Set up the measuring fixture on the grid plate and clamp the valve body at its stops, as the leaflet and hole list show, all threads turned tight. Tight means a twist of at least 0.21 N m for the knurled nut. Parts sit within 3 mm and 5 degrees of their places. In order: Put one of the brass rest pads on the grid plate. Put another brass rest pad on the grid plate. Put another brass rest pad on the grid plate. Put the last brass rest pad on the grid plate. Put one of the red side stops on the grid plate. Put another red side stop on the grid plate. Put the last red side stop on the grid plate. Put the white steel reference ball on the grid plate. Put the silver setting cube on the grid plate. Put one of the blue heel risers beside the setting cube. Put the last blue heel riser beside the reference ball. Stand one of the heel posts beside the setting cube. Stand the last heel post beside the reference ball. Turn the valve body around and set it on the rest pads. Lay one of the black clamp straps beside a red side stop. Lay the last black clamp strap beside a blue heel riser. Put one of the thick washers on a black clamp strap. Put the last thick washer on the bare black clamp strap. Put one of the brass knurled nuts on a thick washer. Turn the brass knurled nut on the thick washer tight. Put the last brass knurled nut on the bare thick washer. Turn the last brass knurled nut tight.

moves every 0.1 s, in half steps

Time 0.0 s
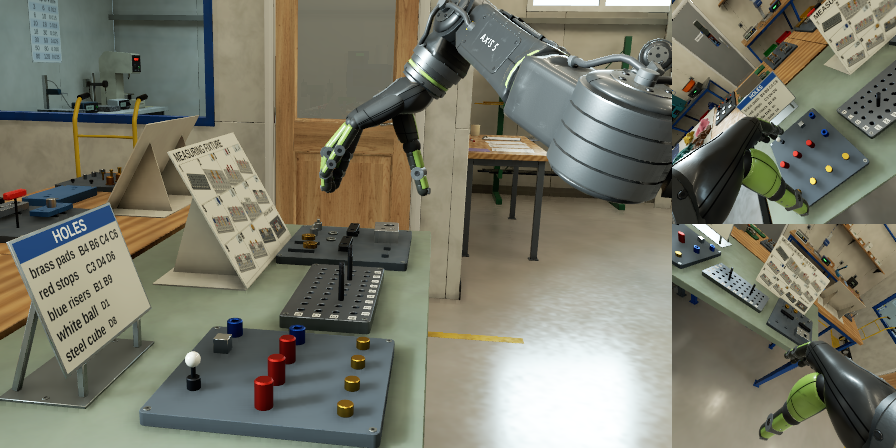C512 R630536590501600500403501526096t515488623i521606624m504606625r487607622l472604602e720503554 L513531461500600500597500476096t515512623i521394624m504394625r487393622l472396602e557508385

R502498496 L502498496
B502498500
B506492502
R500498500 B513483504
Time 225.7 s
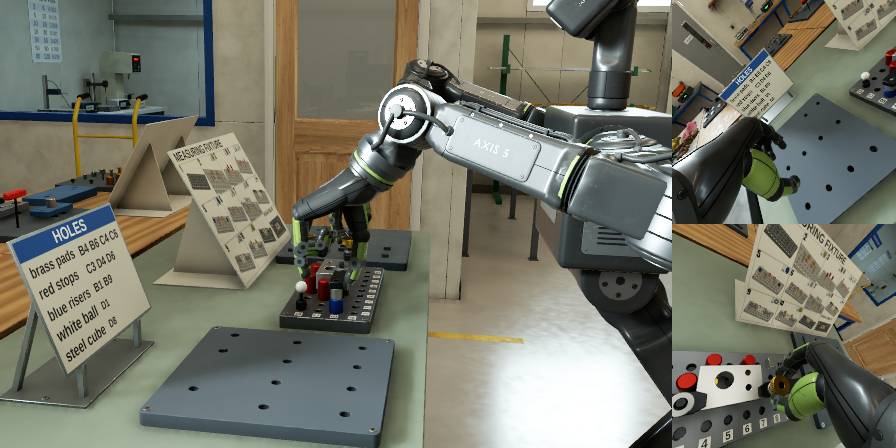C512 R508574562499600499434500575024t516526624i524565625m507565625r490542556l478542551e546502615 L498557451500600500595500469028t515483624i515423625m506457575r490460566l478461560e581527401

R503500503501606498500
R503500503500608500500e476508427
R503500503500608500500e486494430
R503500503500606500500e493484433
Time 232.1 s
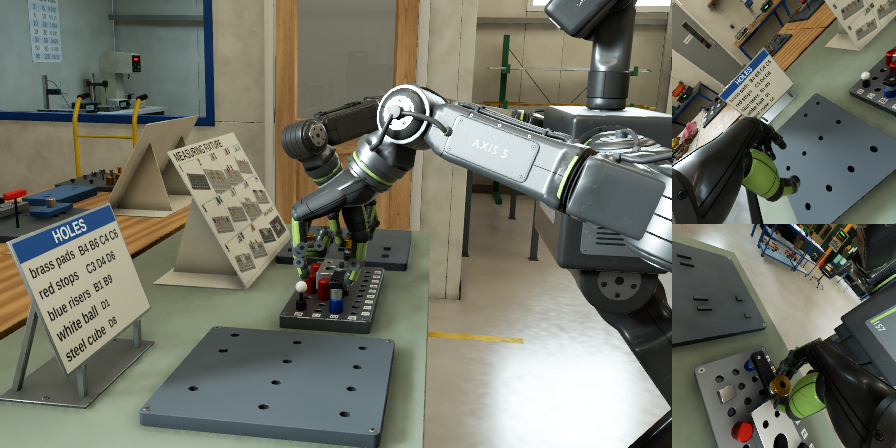C512 R508575562500600500594500534025t514527624i524566625m506567625r490540563l479540556e538515599 L498557451500600500595500469028t515483624i515423625m506457575r490460566l478461560e582527401

R504498502500612500500m500493498r500500497l501501498e508514545
R504498502498616499500t503514497r500500497l500500498
R503498503497616501500r500500497l500500498e523496579
R503498503499614502500
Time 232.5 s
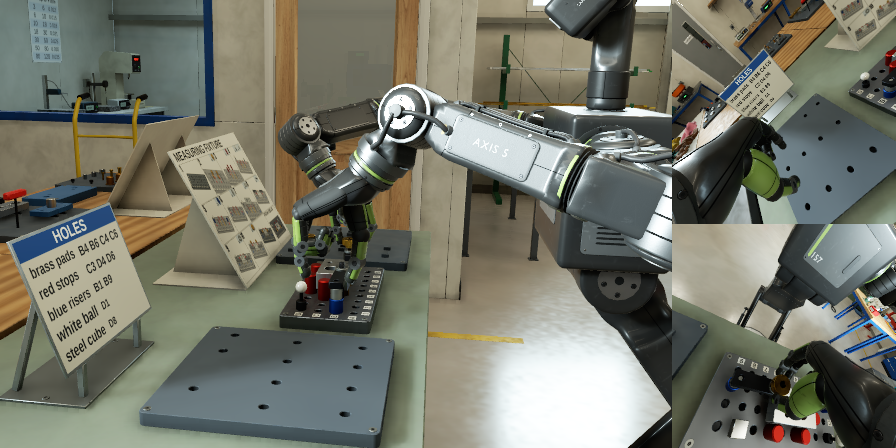C512 R508575562500600500587500452024t514527624i524566626m506568625r490540560l479540554e541516612 L498557451500600500595500469028t515483624i515423625m506457575r490460566l478461560e582528401

R504498502499616502500t504514496r500501497l500501498e543486593
R504498502497616501500
R503498503497614501500e562472586
R503498503497614501500i498492498r499501498l500501499
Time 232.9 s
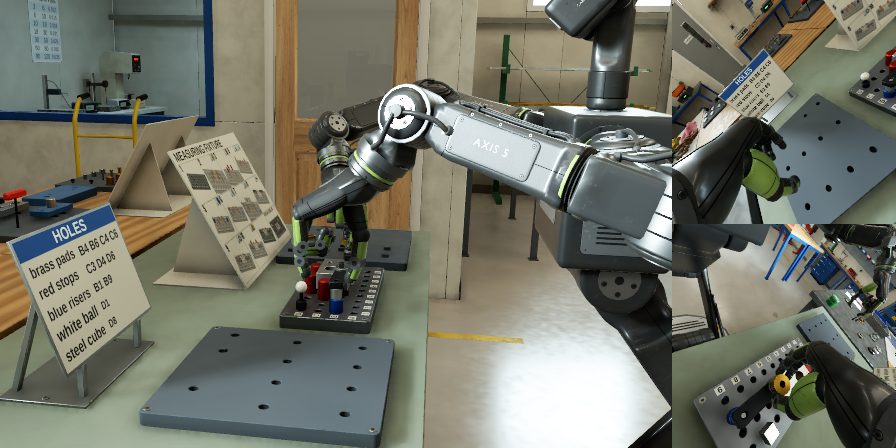C512 R508575562501600500531500405024t515527624i524566626m506567625r490541557l479541552e552512632 L498557451500600500595500469028t515483624i515423625m506457575r490460566l478461560e582528401

R504498502499608502500e558442546
R504498502499600502500e547418513
R504498502499578502500
R504498502499550502500
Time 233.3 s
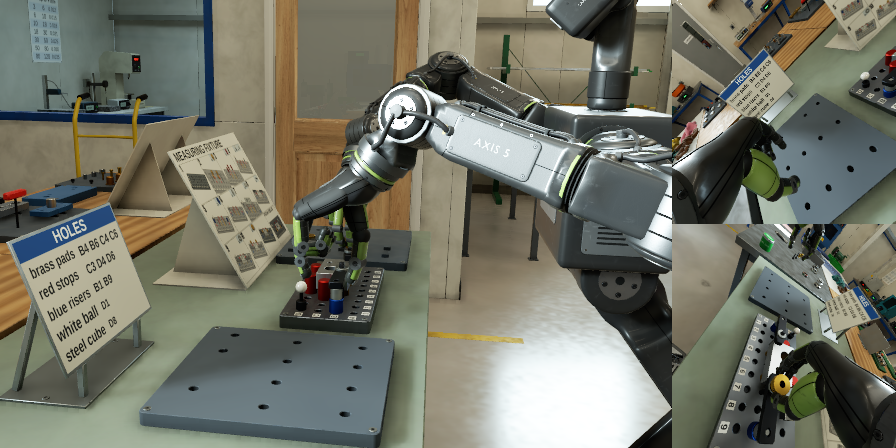C512 R508575562501600499456500410025t515527624i523566626m506567625r490542556l478542551e562497636 L499557451500600500595500469028t515483624i515423625m506457575r490460566l478461560e582528401

R502498501499532502500
R501498503500526500500
R503498503502526501500
R504498502502528501500
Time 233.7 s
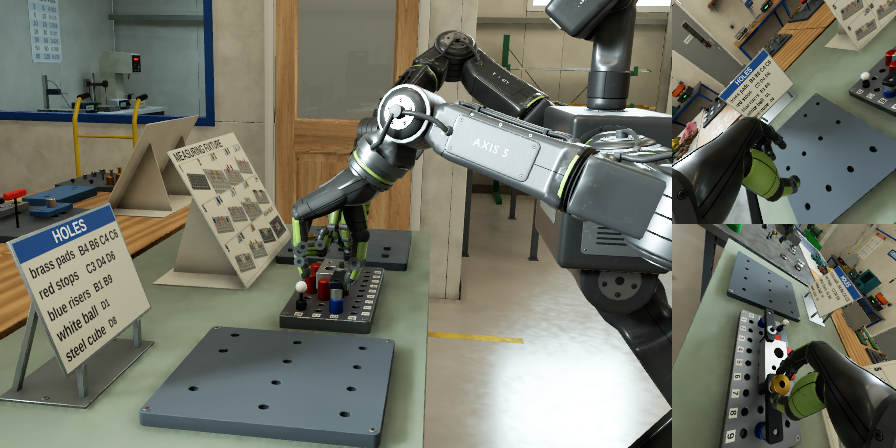C512 R508575562501600499441500420025t516527624i523566626m506567625r490542556l478542551e564487630 L498557451500600500595500469028t515483624i515423625m506457575r490460566l478461560e582528401

R503498503502528501500e505444445
R503498503500526500500e505464460
R503498503500526500500e503480475
R504498502500528500500t501514497m500493497r500501500e501488483
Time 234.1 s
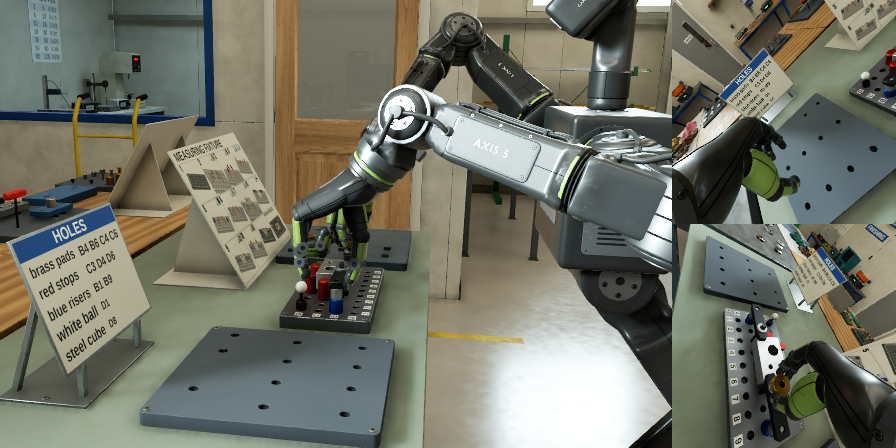C512 R508575562500600500424500435025t516527624i523566626m506567625r490542556l478542551e565478622 L498557451500600500595500469028t515483624i515423625m506457575r490460566l478461560e581528401

R504498502500530500500e499496493
R504498502500532500500
R504500502500532500500e491526524
R504498502500530500500e488534530
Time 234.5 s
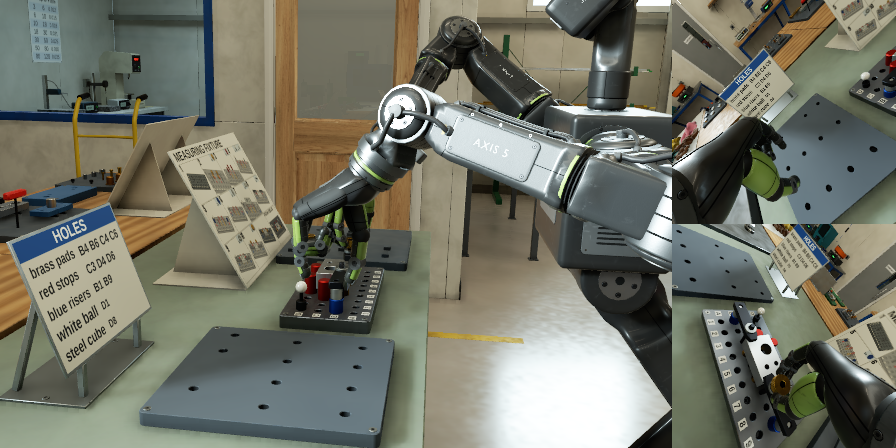C512 R508575562500600500411500454025t515527624i523566626m506567625r490543556l478542551e565480623 L498557451500600500595500469028t515483624i515423625m506457575r490460566l478461560e581528401

R504498502498530499500
R502498501499532502500
R502498501500554500500
R503500499500586500500e469492442
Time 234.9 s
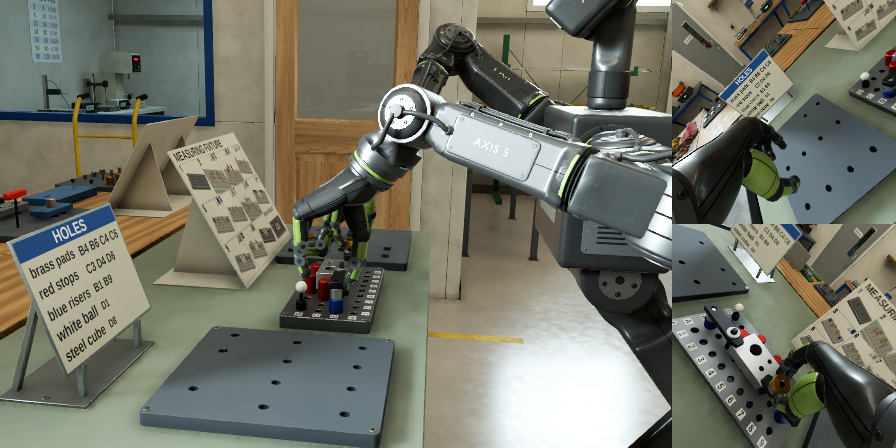C512 R508575562500600499402500479025t515527624i523566626m506567625r490543556l478542551e562483624 L498557451500600500595500469028t515483624i515423625m506457575r490460566l478461560e582527401

R503500499500608500500e456498423
R503498499500616500500e447520427
R502498501500616500500e435562450
R502498501500616500500e437576456
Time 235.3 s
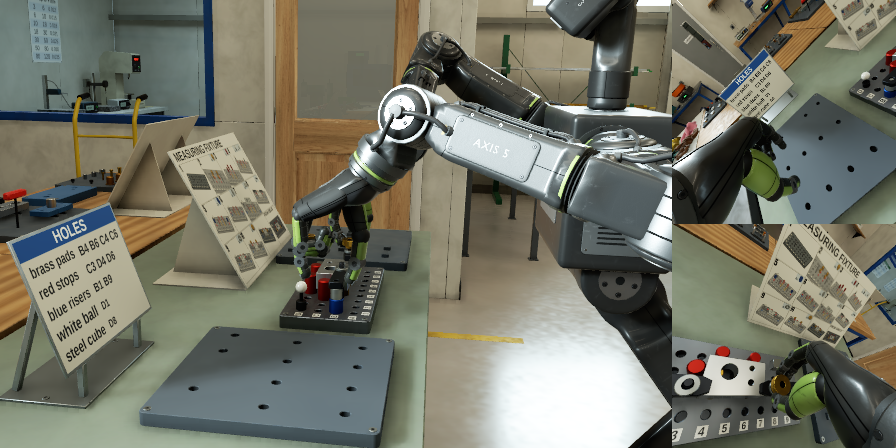C512 R508575562500600499418500557025t514527624i523566626m506568625r490543556l478542551e551488611 L498557451500600500595500469028t515483624i515423625m506457575r490460566l478461560e581527401

R503498503498618499500
R504498502498618499500e466532430
R504498502501616498500e476522432
R504498502501614498500
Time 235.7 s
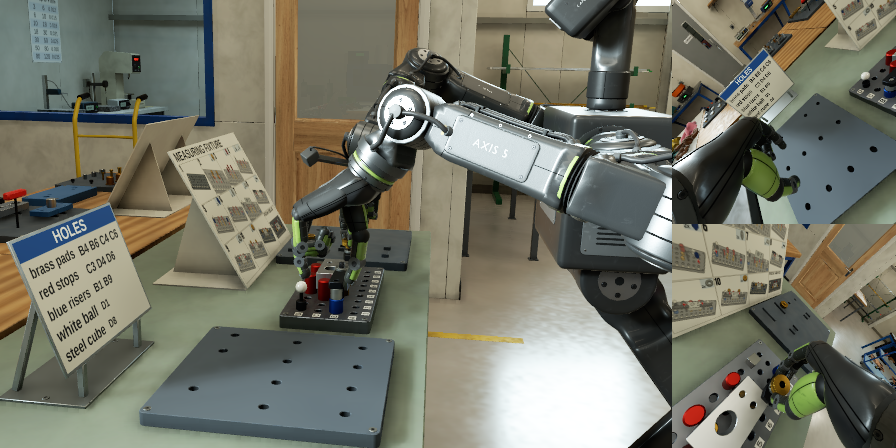C512 R508575562500600500502500600025t515527625i523566626m506567625r490543556l478542551e544497598 L498557451500600500595500469028t515483624i515423625m506457575r490460566l478461560e582528401

R504498502500598500500e484526464
R504500502500574500500e499494460
R504498502500550500500e509470451
R504498502500528500500e511472461
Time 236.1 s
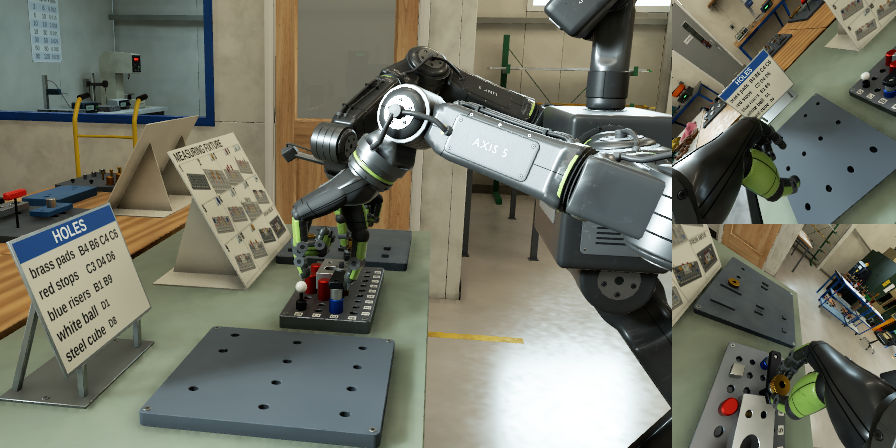C512 R508575562500600500550500587025t515527625i523566626m506567625r490543556l478542551e543497589 L498557451500600500595500469028t515483624i515423625m506457575r490460566l478461560e582527401

R503498503499514502500
hold
R503498503498500499500
hold
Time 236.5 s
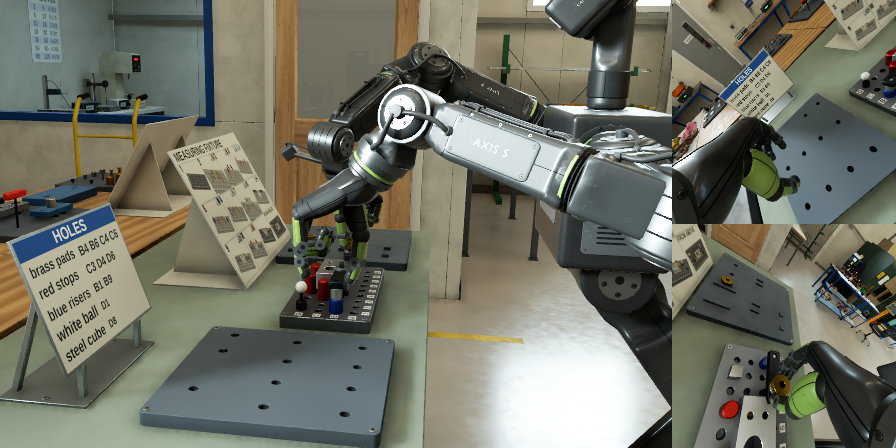C512 R508575562500600499553501585025t515527625i523566626m506567625r490543556l478542551e544495587 L498557451500600500595500469028t515483624i515423625m506457575r490460566l478461560e582527401

Ri499493498
R504498502500498500500t501507499i500497499m500497499
R504498502500496500500t500499500i500501500m500501500
R503498503500480500500t500498500i500502500m500503500e497508507
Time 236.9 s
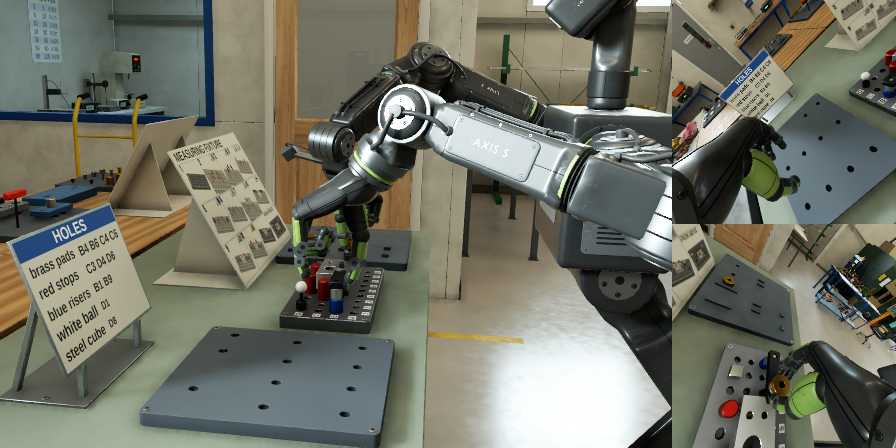C512 R508575562500600499550501587027t515525625i524567626m507568625r490543556l478542551e544495587 L498557451500600500595500469028t515483624i515423625m506457575r490460566l478461560e582527401

R503498503500458500500t500496500i499504500m500504500e496512522
R504498502500430500500t500496500i500504500m500504500
R504498502502404501500i500503500m500501500
R502498501502390501500i500502500r500498502l500499501
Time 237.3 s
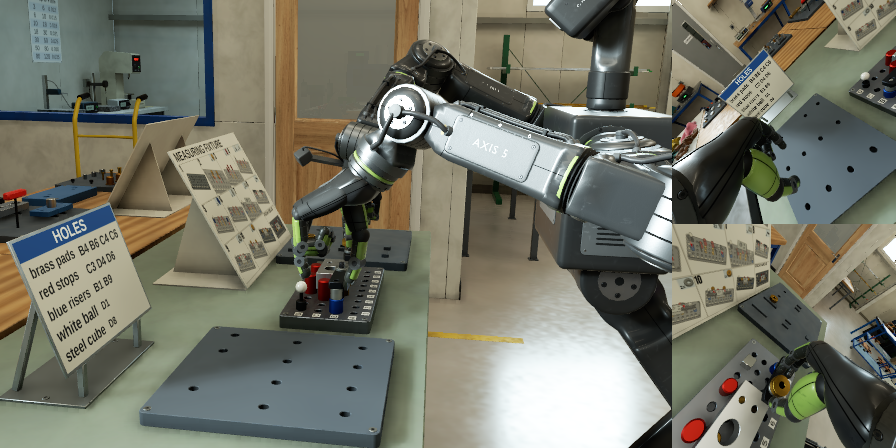C512 R508575562500600500494500600035t515521625i523571626m507571625r490543556l478542551e545494593 L498557451500600500595500469028t515483624i515423625m506457575r490460566l478461560e581528401

R502498501500384500500t500500499i500501500r500499504l501498505e513494568
R504498502500384500500m500500501r500499503l500499503e512516594
R501498503499386502500t500501500r500499506l501499505
R501498503499388502500m500501500l500499504
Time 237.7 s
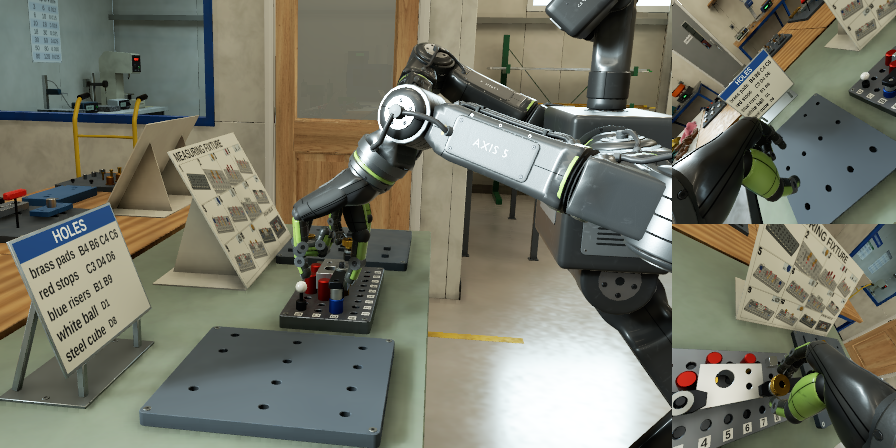C512 R508575562500600500428501569035t516521624i523572626m507571626r490541561l478540555e548494610 L498557451500600500595500469028t515483624i515423625m506457575r490460566l478461560e581528401

R502496501500384500500r500499504
R504498502500386500500r500500502e548512597
R504498502500388500500r500500502l501500501
R501498503499400502500e545514569
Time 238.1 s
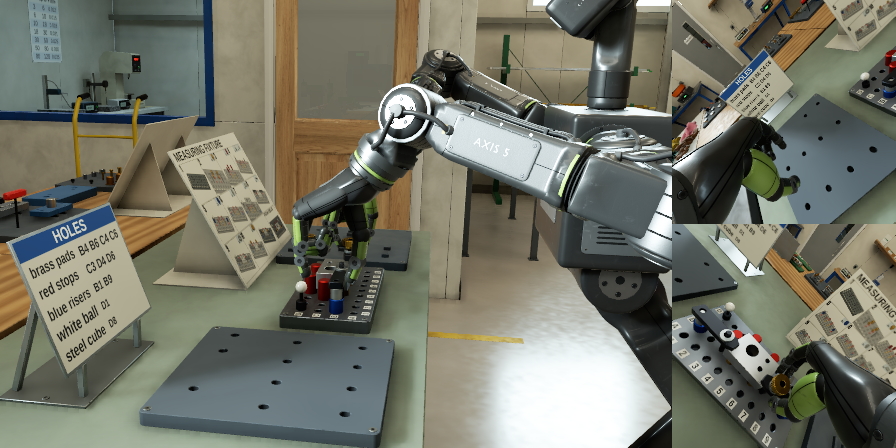C512 R509575562501600500402501481035t516522625i523572626m507572625r490540566l479539559e558496631 L498557451500600500595500469028t515483624i515423625m506457575r490460566l478461560e582527401

R500500504497420501500
R501498503498432499500
R499498502500436500500
R498496504499438502500e509528524
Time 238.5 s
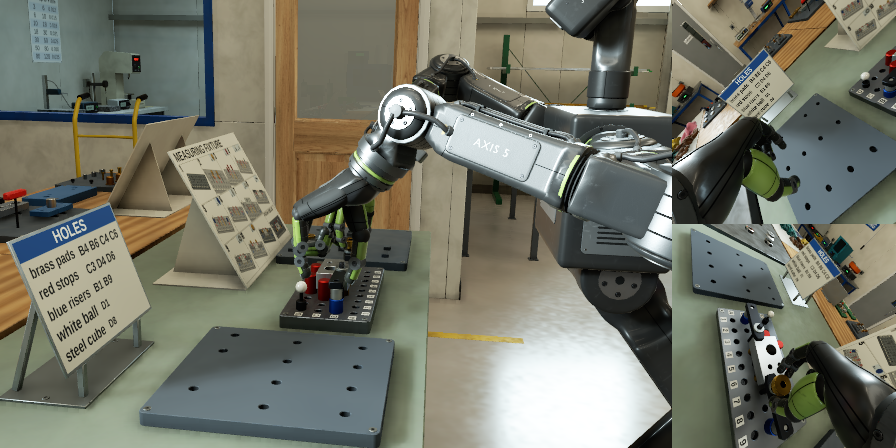C512 R508575562500600500424500435035t516522625i523572626m507572625r490540566l479539559e563498638 L498557451500600500595500469028t515483624i515423625m506457575r490460566l478461560e582527401

R499496502499438502500e499564530
R501498503500438500500e493586530
R502500505500436500500e485596517
R501500503500424500500e477606503
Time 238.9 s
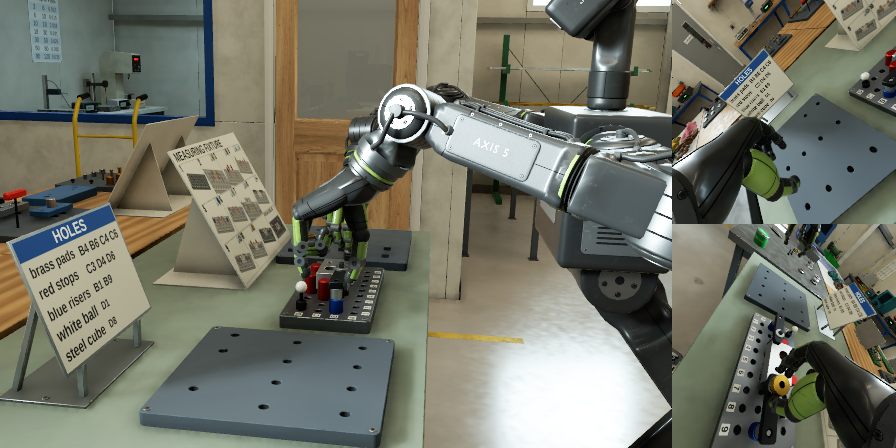C512 R508575562500600500456500410035t516522625i523572626m507572625r490540566l479539559e562515643 L498557451500600500595500469028t515483624i515423625m506457575r490460566l478461560e582528401

R501498503500416500500e465602480 Le500500500
R502498501500406500500
R502498501502394501500
R502498501501386503500
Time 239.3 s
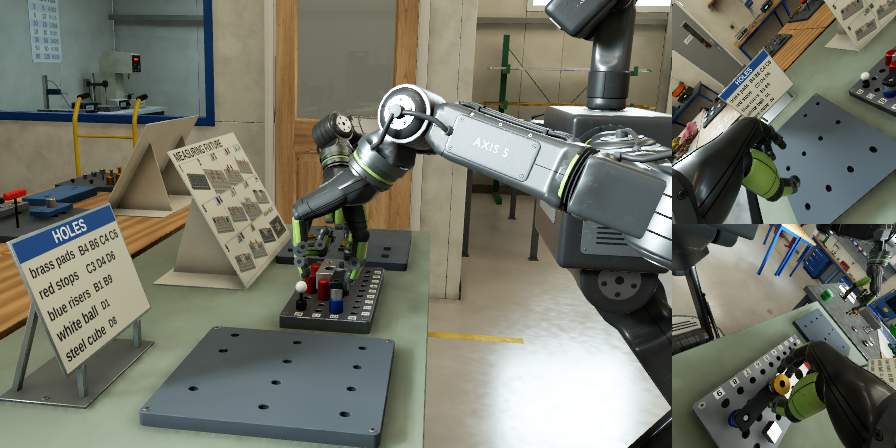C512 R508575563500600500534500406035t516522625i523572626m507572625r490540566l479539559e553530635 L498557451500600500595500469028t515483624i515423625m506457575r490460566l478461560e582528401

R502498501500384500500e439496408
R502498501502384501500
R500496500504384502500e452480399
R502498501504384502500e464450402
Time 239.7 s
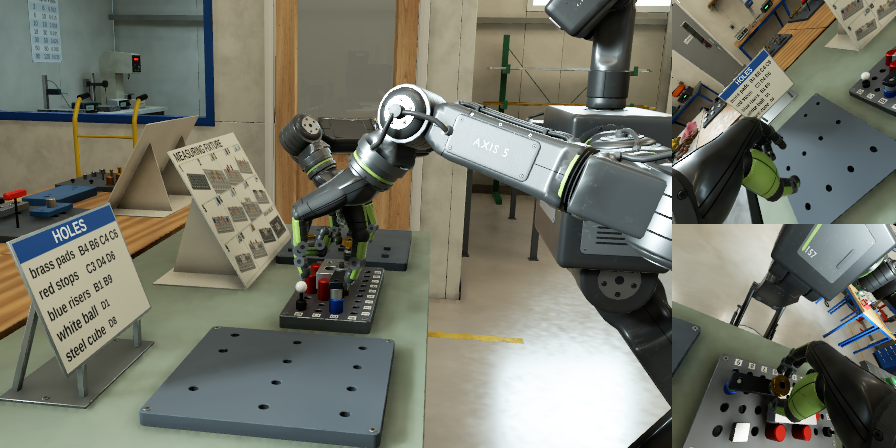C512 R508575562501600499593499464035t516522625i523572626m507572625r490540566l479539559e542529616 L498557451500600500595500469028t515483624i515423625m506457575r490460566l478461560e582527401

R501498503504384502500e476432410
R501498503503384503500e482442419
R501496503503384503500e492444435
R500496504504400502500e500454456
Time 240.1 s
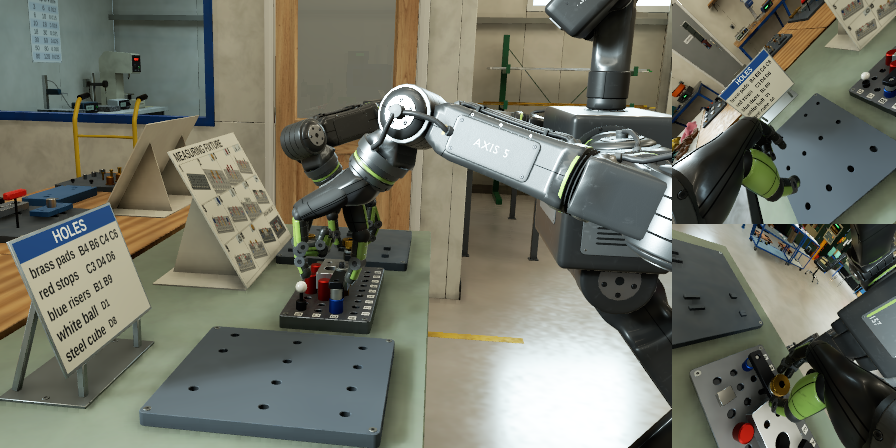C512 R508575562500600499589500547035t516522625i523572626m507572625r490540566l479539559e538517600 L498557451500600500595500469028t515483624i515423625m506457575r490460566l478461560e582528401

R500496504504422502500
R501498503502450501500
R501496503500472500500
R501498503500486500500
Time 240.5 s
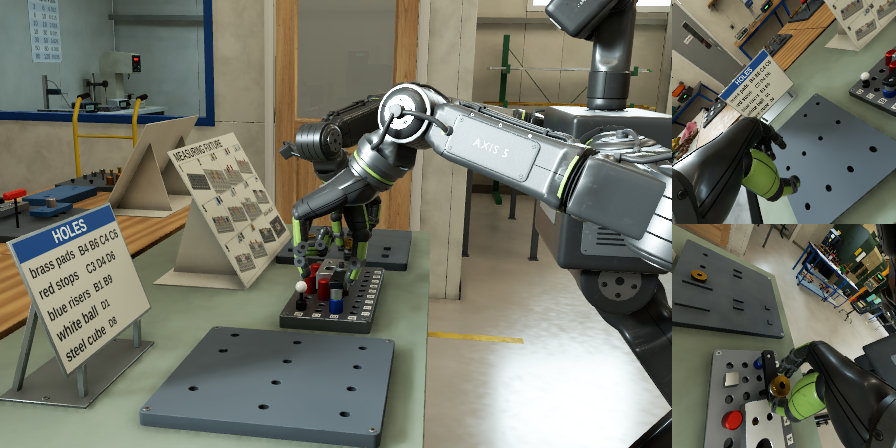C512 R508575562501600500569500573035t516522625i523572626m507572625r490540566l479539559e538513597 L498557451500600500595500469028t515483624i515423625m506457575r490460566l478461560e581528401

hold
hold
R504498502t499502500i500498500m500499500
Rt499506500i500494500m500495500
hold
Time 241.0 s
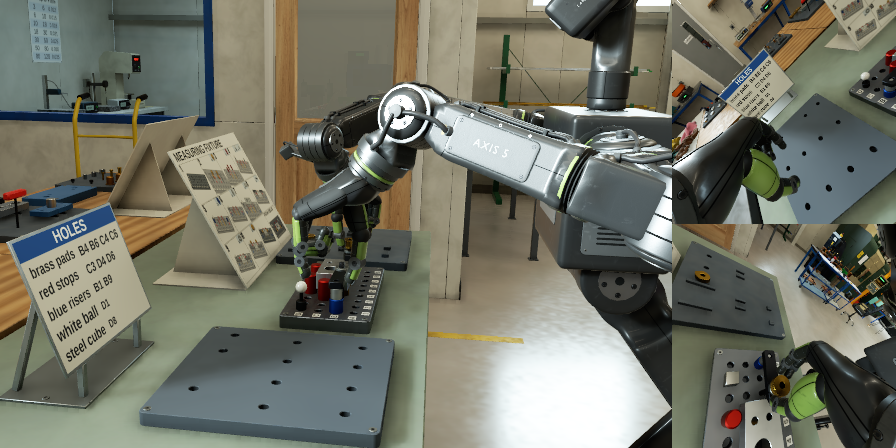C512 R508575562500600500568500574031t515524625i523569626m507570625r490540566l479539559e538513597 L498557451500600500595500469028t515483624i515423625m506457575r490460566l478461560e582528401

R502498501499502502500t500503500i500494500m500495500
R504498502500504500500t500500499i500494499m500495500
R504498502500504500500t501505499i500497499m500499499
R502498501500508500500t501512497i499496498m500497498r500500498l500500499
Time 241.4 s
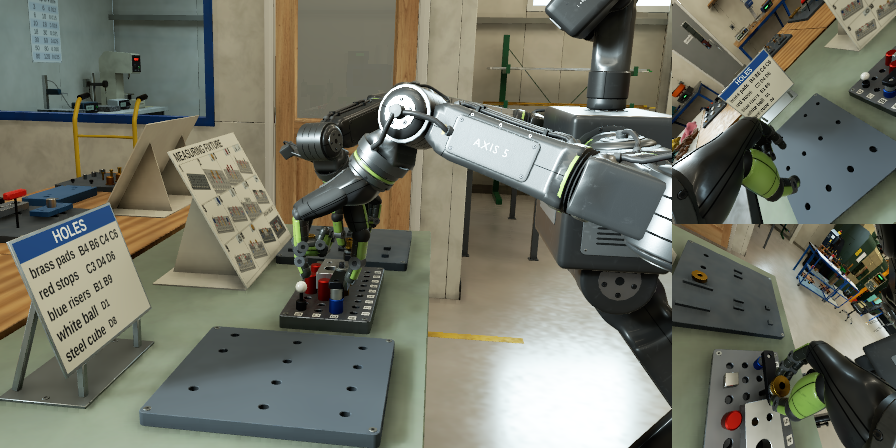C512 R508575562500600500569500572027t515524625i524565626m507566626r490540566l479539559e538513597 L498557451500600500595500469028t515483624i515423625m506457575r490460566l478461560e582528401

R502498501500526500500t502518496i499495498m499496498r500500497l500500497e500500496
R504498502500550500500i499493498m499494498r500500497
R504496502499580502500r500500497l501500497
R503498503499602502500i499492498r500500497e502516529
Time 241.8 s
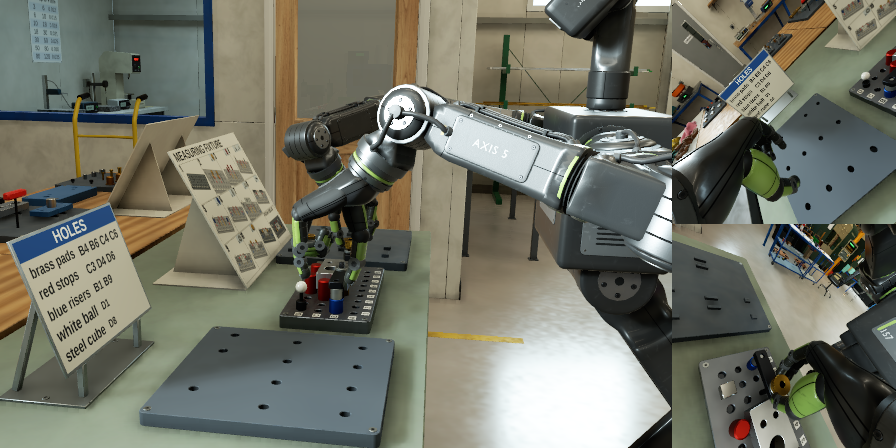C512 R508575562500600500586500551024t515527624i524566625m506567625r490540563l479539557e538515599 L498557451500600500595500469028t515483624i515423625m506457575r490460566l478461560e582528401

R503498503498612499500r500500497l501501498
R504498502498614499500r500500497l500500498e515508564
R504498502499614502500
R504496502499616502500r500501497l500500498e535492591
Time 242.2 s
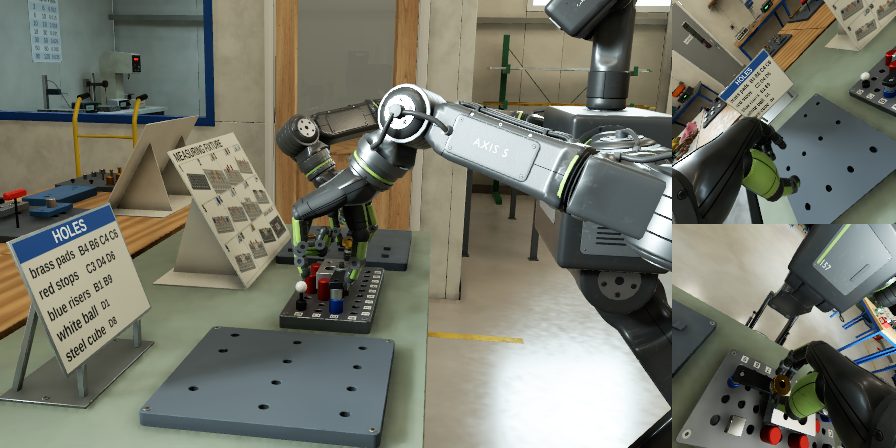C512 R508575562500600501592500461024t514527624i524566625m506567625r490540559l479540554e541517612 L498557451500600500595500469028t515483624i515423625m506457575r490460566l478461560e582527401

R503496503497616501500
R503496503497616501500e553476590
R504498502499614502500r500501499l500501499
R502498501499614502500e561458568
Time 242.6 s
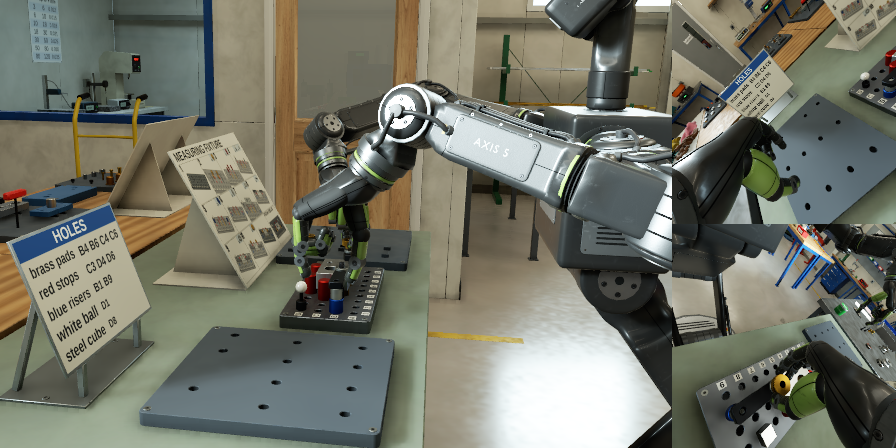C512 R508575562501600501531501405024t514527624i524566625m506567625r490541557l479540552e552512631 L498557451500600500595500469028t515483624i515423625m506457575r490460566l478461560e582527401

R502498501497608503500
R501498503498600504500r499501499l500501499e549422518
R503496503499578502500
R504496502499550502500
